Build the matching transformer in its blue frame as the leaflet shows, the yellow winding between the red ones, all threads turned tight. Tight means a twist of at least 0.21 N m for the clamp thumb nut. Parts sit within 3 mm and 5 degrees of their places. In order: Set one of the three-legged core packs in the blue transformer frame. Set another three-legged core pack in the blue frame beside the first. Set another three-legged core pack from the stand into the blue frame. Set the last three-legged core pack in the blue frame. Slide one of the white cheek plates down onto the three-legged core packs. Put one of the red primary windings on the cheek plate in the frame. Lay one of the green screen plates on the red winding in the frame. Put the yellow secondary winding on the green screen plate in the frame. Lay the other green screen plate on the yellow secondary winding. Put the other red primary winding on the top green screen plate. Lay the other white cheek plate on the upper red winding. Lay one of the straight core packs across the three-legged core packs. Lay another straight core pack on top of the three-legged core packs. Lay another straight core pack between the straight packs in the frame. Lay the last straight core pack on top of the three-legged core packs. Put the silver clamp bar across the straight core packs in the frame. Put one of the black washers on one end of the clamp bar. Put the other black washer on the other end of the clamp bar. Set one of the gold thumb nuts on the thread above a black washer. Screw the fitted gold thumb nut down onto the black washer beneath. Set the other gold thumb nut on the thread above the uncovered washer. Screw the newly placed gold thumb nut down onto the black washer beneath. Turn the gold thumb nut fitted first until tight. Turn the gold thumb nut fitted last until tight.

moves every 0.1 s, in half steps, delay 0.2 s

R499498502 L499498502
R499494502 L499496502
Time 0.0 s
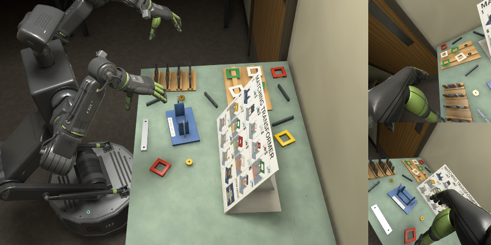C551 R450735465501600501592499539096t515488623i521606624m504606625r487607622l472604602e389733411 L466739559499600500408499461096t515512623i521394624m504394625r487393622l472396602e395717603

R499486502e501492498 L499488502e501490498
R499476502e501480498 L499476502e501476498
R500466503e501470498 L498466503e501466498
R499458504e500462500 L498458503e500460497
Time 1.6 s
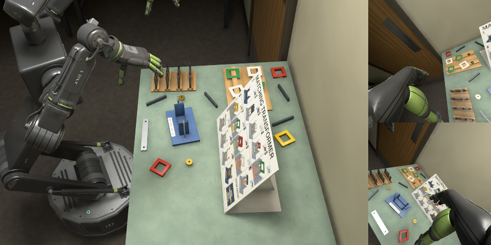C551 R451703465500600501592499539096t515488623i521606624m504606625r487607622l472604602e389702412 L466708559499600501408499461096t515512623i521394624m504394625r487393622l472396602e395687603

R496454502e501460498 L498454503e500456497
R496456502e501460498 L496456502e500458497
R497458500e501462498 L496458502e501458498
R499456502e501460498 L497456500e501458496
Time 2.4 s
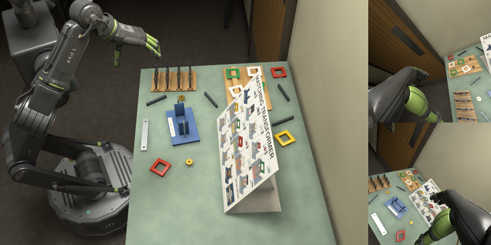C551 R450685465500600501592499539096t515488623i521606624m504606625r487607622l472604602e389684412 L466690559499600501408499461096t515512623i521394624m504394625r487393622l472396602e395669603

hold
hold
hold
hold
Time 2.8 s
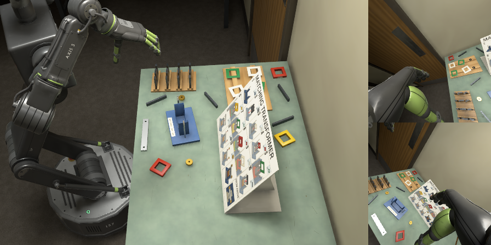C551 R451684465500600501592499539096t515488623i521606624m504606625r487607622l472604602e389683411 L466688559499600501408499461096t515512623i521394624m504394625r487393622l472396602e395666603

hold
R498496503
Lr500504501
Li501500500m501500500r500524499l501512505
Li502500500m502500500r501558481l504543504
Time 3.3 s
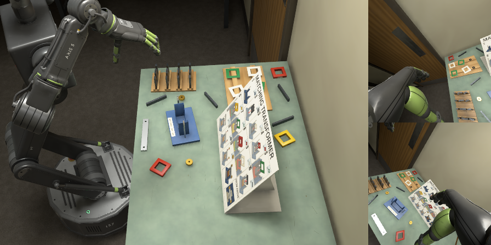C551 R451684465500600501592499539096t515488623i521606624m504606625r487607622l472604602e389682411 L466688559499600501408499461096t515512623i521394624m504394625r487393622l472396602e395666603

Lr502560455l507563481
Li502500500r503539449l506551456
Ll503523456
hold
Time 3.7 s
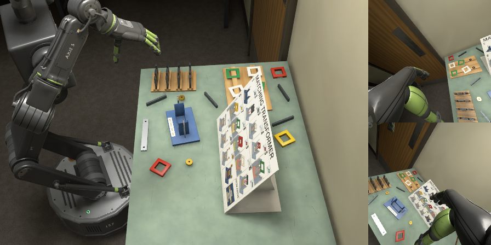C551 R451684465500600501592499539096t515488623i521606624m504606625r487607622l472604602e389682411 L466688559499600501408499461096t515512623i523395624m506394625r489456592l477451597e395666603

Ll500500494
L495510504t500492501i500511501m500508500r500499497l500499497
L489546504500504500500t500488501i500515501m500512500
L482580507500510500500t500486501i500513500m500512500
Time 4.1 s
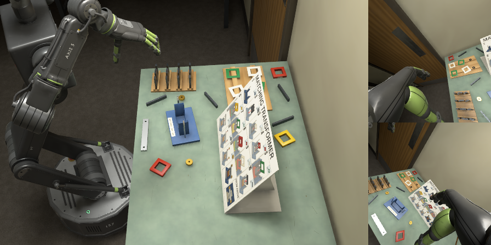C551 R451684465500600501592499539096t515488623i521606624m504606625r487607622l472604602e389682411 L466688559499600501408499461096t515512623i524395624m506394625r490460569l479462562e395666604

L480594507498512499500t500488500i500511500m500512500r500500499
L480594507498514499500t500487500i500512500m500512500e503538548
L479594504500514500500t500487500i500513500m500512500
L479592504500514500500t500488500i500512500m500512500
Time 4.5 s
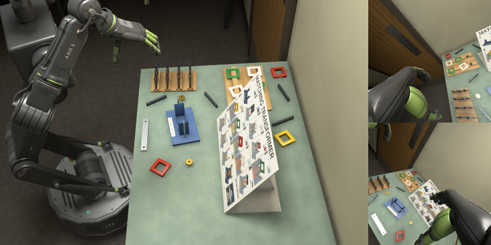C551 R451684466500600501592499539096t515488623i521606624m504606625r487607622l472604602e389682411 L463705560500600500406500467070t515496624i524413625m506410625r490460567l478461560e396674615

L479594504499514502500t500489500i500512500m500512500
L481594505499514502500t500491500i500512500m500512500
L481594505500514500500t500491500i500505500m500512500e502544530
L481592505500514500500t500491500i500505500m500505500e500542526
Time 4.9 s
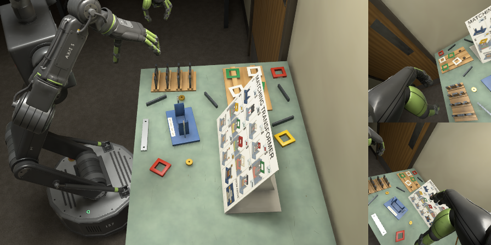C551 R451684465500600501592499539096t515488623i521606624m504606625r487607622l472604602e389682411 L459726560499600500403499477039t515481624i524429626m506425625r490460566l478461560e397685623

L480594507500514500500t500497500m500505500e502548524
L480596507500514500500t500496500e502556524
L481594505498514499500t500497499i500502499m500503499r500500499l501500499e501552518
L481594505500514500500t500499500i500500499m501501500r500500499
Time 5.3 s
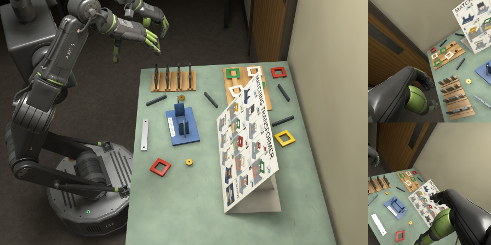C551 R451683465500600501592499539096t515488623i521606624m504606625r487607622l472604602e389682411 L455747562499600500401499488024t515473624i524435626m506434625r490460566l478461560e397695629

L481592505500514500500t500499500i500499500r499500500
L481594505500512500500r500500501
L481594505498510499500i500500501e497556510
L482582504498510499500e498546506
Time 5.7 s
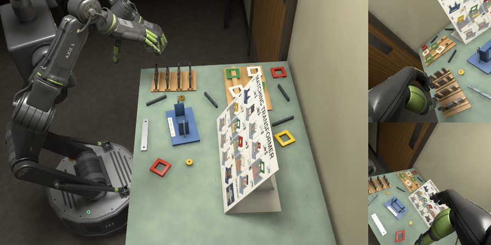C551 R451684465500600501592499539096t515488623i521606624m504606625r487607622l472604602e389682411 L451768562499600500400499498021t515471624i524435625m507435625r490460566l479461559e397707633

L488546503
hold
hold
L499496502
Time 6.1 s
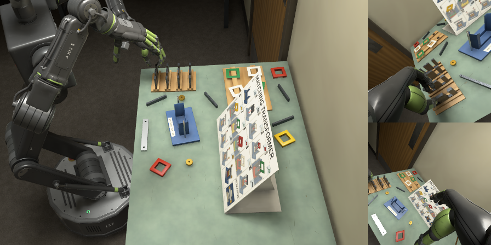C551 R451683466500600501592499539096t515488623i521606624m504606625r487607622l472604602e389682411 L448782563499600500400499504020t515471624i524436626m507435625r490460567l479461559e396713634

hold
hold
L498494503
hold
hold
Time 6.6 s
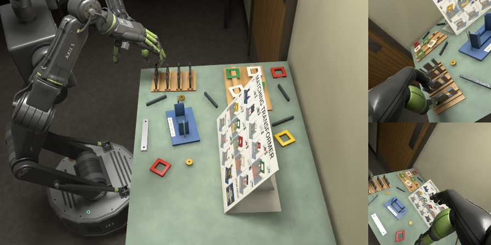C551 R451684465500600501592499539096t515488623i521606624m504606625r487607622l472604602e389682411 L449781563499600500400499504020t515471624i524436626m507435625r490460567l479461559e396713634

hold
L499520502
L499542502502498501500
L499546502
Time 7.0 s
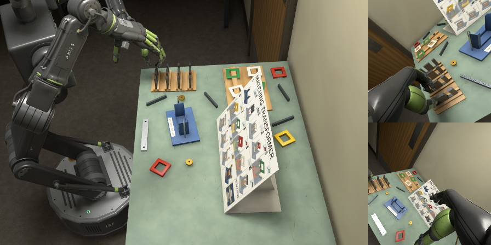C551 R451683465500600501592499539096t515488623i521606624m504606625r487607622l472604602e389682411 L449783563499600500400499504020t515471624i524436626m507435625r490460567l479461559e396714634

L499534502
L497522500
L497514500
L497506500
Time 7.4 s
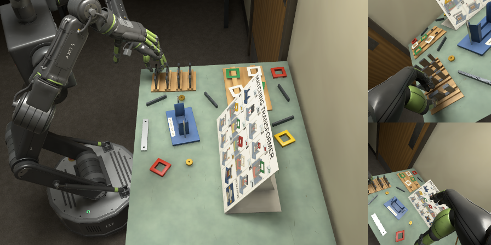C551 R451684465500600501592499539096t515488623i521606624m504606625r487607622l472604602e389682411 L449791563498600501400498503020t515471624i524436626m507435625r490460567l479461559e397720633

hold
hold
Lt500495500i500506500m500506500
hold
Lt500495500i500507500m500506500
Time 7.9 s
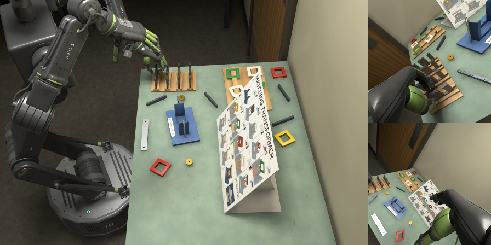C551 R451683465500600501592499539096t515488623i521606624m504606625r487607622l472604602e389682411 L449792563499600501400499503019t515470624i524437626m507436626r490460567l479461559e397721633

Lt500496500i500507500m499506500
Lt500496500i500507500m500506500
Lt500496500i500507499m500506499
Lt500498499i499503499m500501499
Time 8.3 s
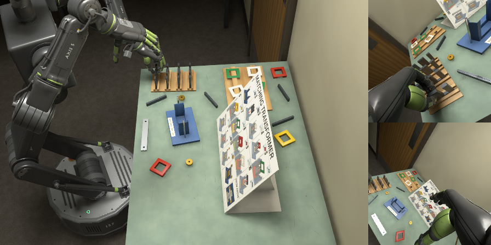C551 R451684465500600501592499539096t515488623i521606624m504606625r487607622l472604602e389682411 L449792563499600500400499503006t515465625i524445626m506444626r490460567l479461559e397720633

Lt501490497i498505498m499503498r500500498l500500499
Lt502481493i497508496m499507496r500500497l500500497
Lt502477491i497511495m499510495
Li498512495r500500497
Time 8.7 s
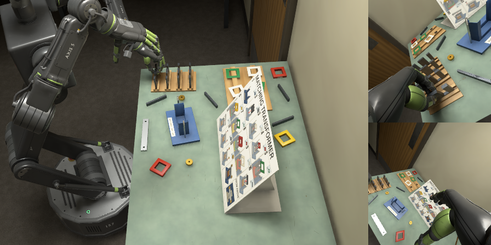C551 R451684465500600501592499539096t515488623i521606624m504606625r487607622l472604602e389682411 L449792563499600500400499503004t515464624i524446626m506445625r490460565l479461558e397720633

L496490502i498513495m499510495r500500497l501499498
L496478502l501499498
L499454502r500500497l501499498e502468501
L499432502r500500497l500500498e502452501
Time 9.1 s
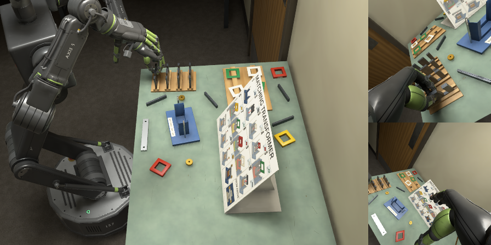C551 R451684465500600501592499539096t515488623i521606624m504606625r487607622l472604602e389682411 L448791563499600500400499503002t515464624i525446626m506446625r490460561l479460555e396720633

L497408500e498440503
L497402500i496511496r500499497l500500498e495440504
L499434502
L497474500
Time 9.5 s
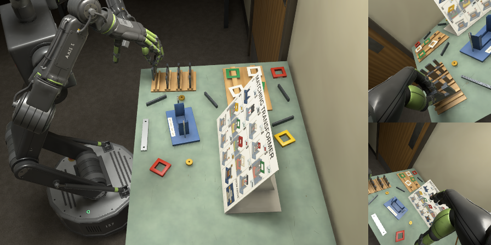C551 R451684465500600501592499539096t515488623i521606624m504606625r487607622l472604602e389682411 L449774563499600500400499503002t515464624i525447626m506446625r491460559l479460553e396708634

Lt503478492i496512495r499499499l500499499
hold
hold
Lr500499499l500499499
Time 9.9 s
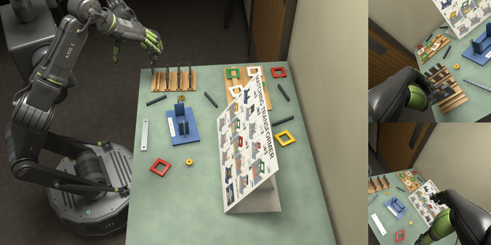C551 R451683466500600501592499539096t515488623i521606624m504606625r487607622l472604602e389682411 L449771563499600500400499503002t515464624i524447626m506446625r490458557l479459551e395707634

L496498499
hold
hold
hold
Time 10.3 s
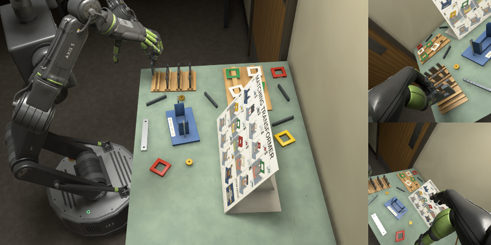C551 R451683465500600501592499539096t515488623i521606624m504606625r487607622l472604602e389682411 L449771563499600500400499503002t515464624i524447626m506446625r490458556l478458551e396707634

L511460496498488499500
L523422490500476497500
L529404485500472497500
L527414485500472500500e518448461
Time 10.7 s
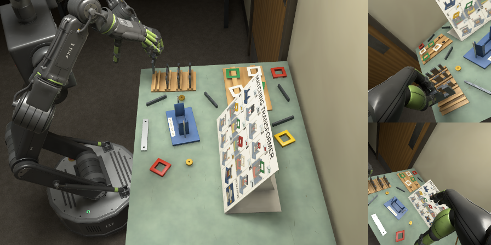C551 R451683466500600501592499539096t515488623i521606624m504606625r487607622l472604602e389682411 L452763562500600500400500494002t515464624i524447626m506446625r490458556l478458551e397703631

L516444492500482500500
hold
hold
hold
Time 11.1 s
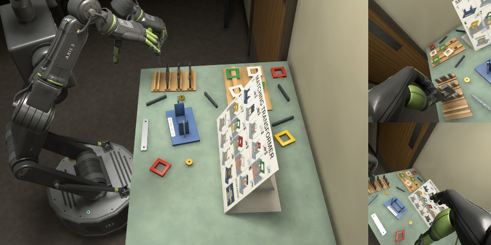C551 R451684465500600501592499539096t515488623i521606624m504606625r487607622l472604602e389682411 L456752560500600500402500481002t515464624i524447626m506446625r490458556l478458551e399696626

hold
hold
B500497498
B500489493
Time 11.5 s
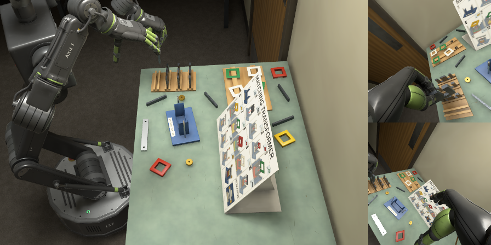C551 R451683466500600501592499539096t515488623i521606624m504606625r487607622l472604602e389682411 L456752560500600500402500481002t515464624i524447626m506446625r490458556l478458551e399696626

B501477485
B501466478
B501457473
B500452469
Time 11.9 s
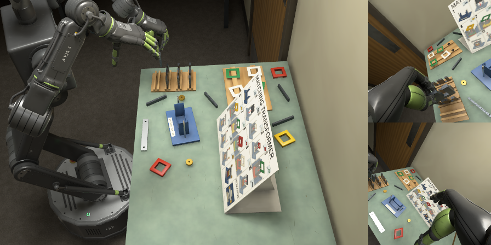C551 R451683455501600500594499535096t515488623i521606624m504606625r487607622l472604602e388682402 L460752549500600499401500485002t515464624i524447626m506446625r490458556l478458551e407696616

B500450468
B500452469
B501457472
B501466477
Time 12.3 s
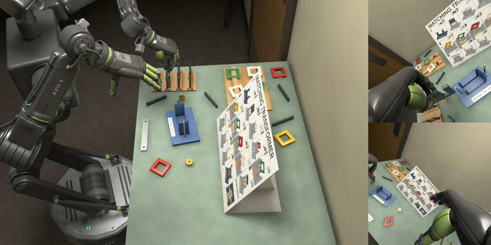C551 R452684424500600501596499526096t515488623i521606624m504606625r487607622l472604602e384683379 L470752517500600500400500494002t515464624i524447626m506446625r490458556l478458551e422696590

B501476484
B500488492
hold
hold
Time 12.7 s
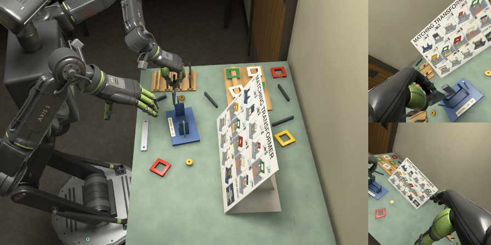C551 R451684408500600501598499521096t515488623i521606624m504606625r487607622l472604602e380681367 L473752501500600501400500500002t515464624i524447626m506446625r490458556l478458551e429696577

hold
hold
hold
hold
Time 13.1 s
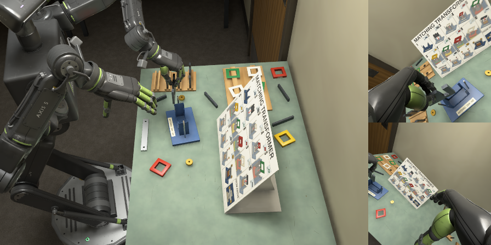C551 R451683411501600500598499521096t515488623i521606624m504606625r487607622l472604602e380682368 L473752503500600500400500499002t515464624i524447626m506446625r490458556l478458551e430696577

hold
hold
hold
L500500500500498500500
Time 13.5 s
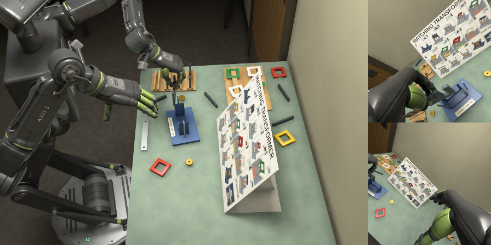C551 R451684409501600501598499521096t515488623i521606624m504606625r487607622l472604602e380682367 L473752501500600500400500499002t515464624i524447626m506446625r490458556l478458551e430696577

L521520486500488500500
L538544476498478499500t504478491r500499500
L532570482498472499500
L513578493500474497500
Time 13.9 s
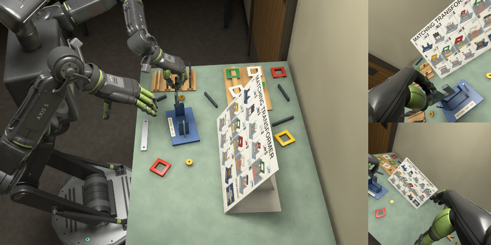C551 R451683410501600501598499521096t515488623i521606624m504606625r487607622l472604602e381682367 L477757499500600500400500491002t515464624i524447626m506446625r490457556l478458551e432699571

L500552500500484497500
hold
hold
hold
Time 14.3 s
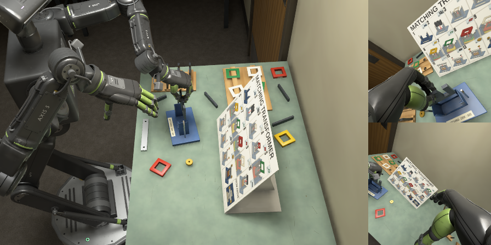C551 R451684410500600501598499521096t515488623i521606624m504606625r487607622l472604602e380682367 L480769498501600500402501479002t515463624i524447626m506446625r490457556l478458551e435706566

L497496500
hold
L497502500
L497510500e501498496
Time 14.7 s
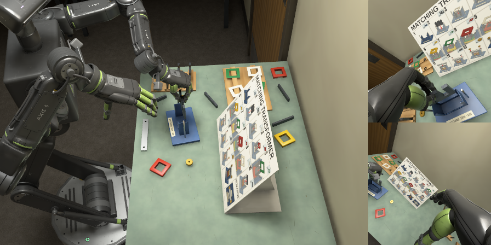C551 R451684409501600501598499521096t515488623i521606624m504606625r487607622l472604602e380682367 L479769498501600500402501479002t515463624i524447626m506446625r490457556l478458551e435706566

L497514500500502497500
L497516500
L497528500
L502546501
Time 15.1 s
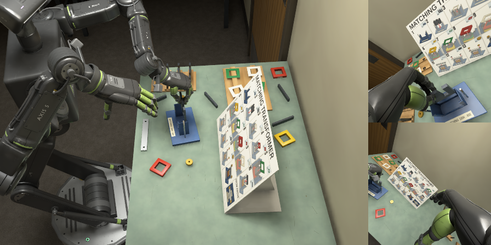C551 R451684410501600501598499521096t515488623i521606624m504606625r487607622l472604602e380682367 L479772497502600500402502480002t515463624i524447626m506446625r490457556l478458551e435707566

L502562504
L500568503
L497556500e501534488
L497532500e500518493
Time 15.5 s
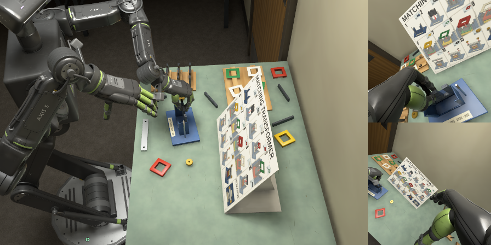C551 R451684409501600501598499521096t515488623i521606624m504606625r487607622l472604602e380682367 L480785498502600500402502480002t515463624i524447626m506446625r490457556l478458551e435715565

L497512500e502506491
L498502503
Li497513494m500509496
hold
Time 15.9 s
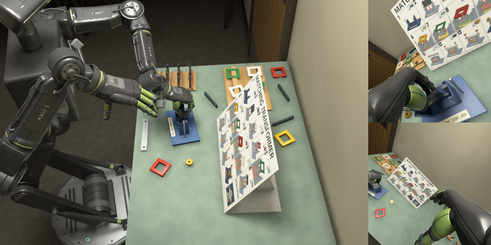C551 R451684409501600501598499521096t515488623i521606624m504606625r487607622l472604602e380682367 L480790497502600500402502480002t515463624i524447626m506446625r490457556l478458551e435718564

hold
hold
hold
hold
hold
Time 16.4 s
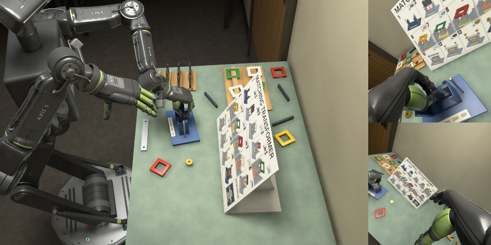C551 R451684409501600501598499521096t515488623i521606624m504606625r487607622l472604602e380682367 L480790498502600500402502480002t515463624i525447626m507445626r490457556l478458551e435718564

Lt502489497i498507498m499505498
Lt499500500i500501500m500501500
Lt500502500i500498500m500498500
Lt500504499i501494500m500496499
Lt500505499i500491500m500492499r500501502l500501501
Li499493500m500494500r500500504l501503503
